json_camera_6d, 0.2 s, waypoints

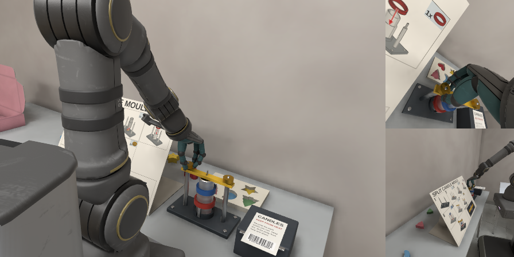R -8 96 765, -7 93 36, 77 -18 61, 18, tips 8 22 104, 17 55 106, 3 50 104. Base. Camera 1313, 7 -93 -36
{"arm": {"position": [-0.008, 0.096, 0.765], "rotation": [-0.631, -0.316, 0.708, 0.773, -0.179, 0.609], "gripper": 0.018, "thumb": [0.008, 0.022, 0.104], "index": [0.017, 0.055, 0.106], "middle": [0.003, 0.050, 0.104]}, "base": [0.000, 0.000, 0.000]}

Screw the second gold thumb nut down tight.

{"arm": {"position": [-0.011, 0.095, 0.766], "rotation": [-0.630, -0.319, 0.707, 0.773, -0.178, 0.609], "gripper": 0.019, "thumb": [0.009, 0.022, 0.104], "index": [0.016, 0.057, 0.106], "middle": [0.003, 0.051, 0.104]}, "base": [0.000, 0.000, 0.000]}
